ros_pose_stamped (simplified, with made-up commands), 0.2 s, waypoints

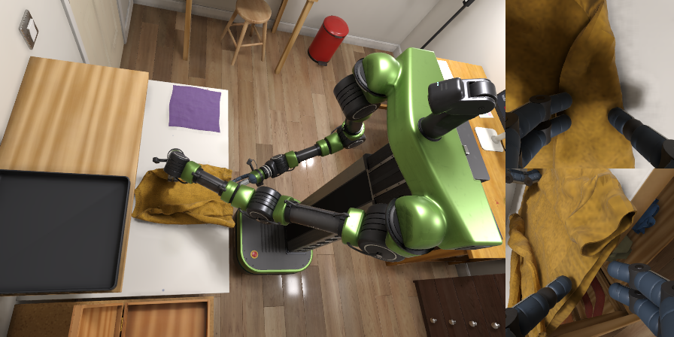R 385 -97 799, 80 23 -56, -35 -58 -73, 34, tips 0 -26 146, 12 25 146, -12 25 147. L 652 -135 821, 7 3 -100, 1 -100 -3, 34, tips 0 26 146, 12 -25 147, -12 -25 147. Base. Camera 629 365 2041, -24 -40 -89, -97 3 25
right_pose: {position: {x: 0.3853, y: -0.0969, z: 0.7993}, orientation: {x: -0.812, y: 0.347, z: -0.365, w: 0.296}}
right_gripper: {position: 0.0340}
right_thumb: {thumb_x: 0.0000, thumb_y: -0.0259, thumb_z: 0.1458}
right_index: {index_x: 0.0115, index_y: 0.0252, index_z: 0.1465}
right_middle: {middle_x: -0.0115, middle_y: 0.0252, middle_z: 0.1465}
left_pose: {position: {x: 0.6516, y: -0.1350, z: 0.8206}, orientation: {x: -0.999, y: -0.003, z: -0.033, w: 0.017}}
left_gripper: {position: 0.0339}
left_thumb: {thumb_x: 0.0000, thumb_y: 0.0261, thumb_z: 0.1456}
left_index: {index_x: 0.0115, index_y: -0.0251, index_z: 0.1466}
left_middle: {middle_x: -0.0115, middle_y: -0.0246, middle_z: 0.1465}
base: {forward: 0.0000, left: 0.0000, turn_left: 0.000}

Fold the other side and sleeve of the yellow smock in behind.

right_pose: {position: {x: 0.3893, y: -0.0967, z: 0.7979}, orientation: {x: -0.812, y: 0.347, z: -0.364, w: 0.296}}
right_gripper: {position: 0.0270}
right_thumb: {thumb_x: 0.0000, thumb_y: -0.0219, thumb_z: 0.1453}
right_index: {index_x: 0.0115, index_y: 0.0222, index_z: 0.1465}
right_middle: {middle_x: -0.0115, middle_y: 0.0222, middle_z: 0.1465}
left_pose: {position: {x: 0.6513, y: -0.1344, z: 0.8155}, orientation: {x: -0.999, y: -0.003, z: -0.033, w: 0.017}}
left_gripper: {position: 0.0239}
left_thumb: {thumb_x: 0.0000, thumb_y: 0.0186, thumb_z: 0.1431}
left_index: {index_x: 0.0115, index_y: -0.0191, index_z: 0.1451}
left_middle: {middle_x: -0.0115, middle_y: -0.0191, middle_z: 0.1450}
base: {forward: 0.0001, left: 0.0000, turn_left: 0.000}
